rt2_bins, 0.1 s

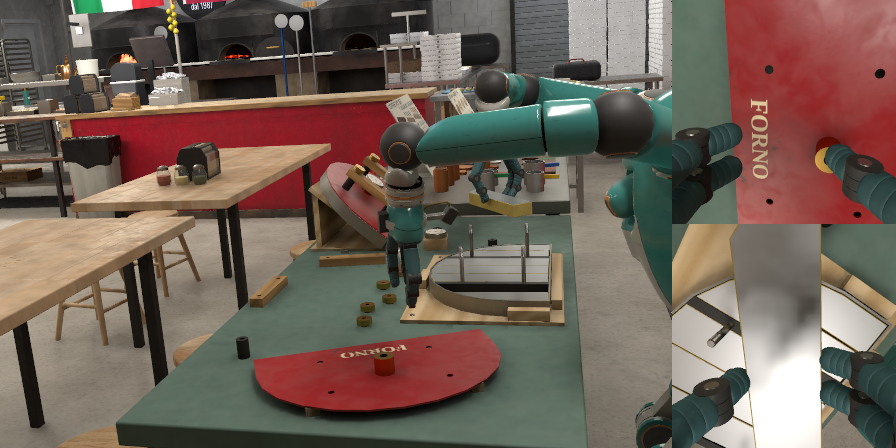R 417 -57 167, -1 -1 -100, -81 -59 1, 42, tips 0 -29 145, 12 29 147, -12 29 146. L 515 501 133, 8 -16 -98, -38 91 -18, 52, tips 0 35 145, 12 -34 146, -12 -34 147. Base. Camera 267 1682 522, 28 -93 -22, -96 -27 -8

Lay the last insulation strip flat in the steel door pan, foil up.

0 127 147 130 127 128 152 200 128 128 128 128 128 128 128 128 128 133 137 129 127 128 129 150 128 128 128 128 128 128 128 128 128 128 128 128
